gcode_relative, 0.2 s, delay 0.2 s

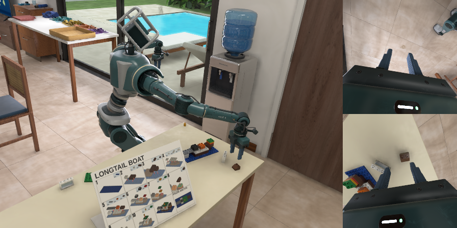R 362 -689 84, 0 1 -100, 0 -100 -1, 54. L 450 520 156, -1 0 -100, -86 -51 0, 41. Base. Camera -566 -1661 967, 42 78 -46, 89 -45 6

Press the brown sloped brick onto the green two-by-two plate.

T1 G91 G1 X-0.1 Y-1.4 Z-7.3
